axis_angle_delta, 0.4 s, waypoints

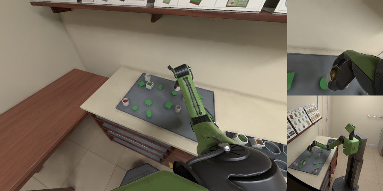R 553 -441 108, 17 4 -98, 26 -97 1, 50, tips 15 13 124, 24 78 125, 6 78 125, -10 43 56. Base. Head -18 48. Camera 126 -25 592, 63 -21 -74, -31 -95 0

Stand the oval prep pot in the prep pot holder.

position: -0.1 0.0 0.0; gripper: 3.5; thumb: 0.1 2.1 -0.4; index: -0.1 -1.1 -0.2; middle: 0.0 -1.1 -0.3; ring: 0.0 -0.1 0.1
base: -1.6 0.2 -11.6
head: 0.2 0.1
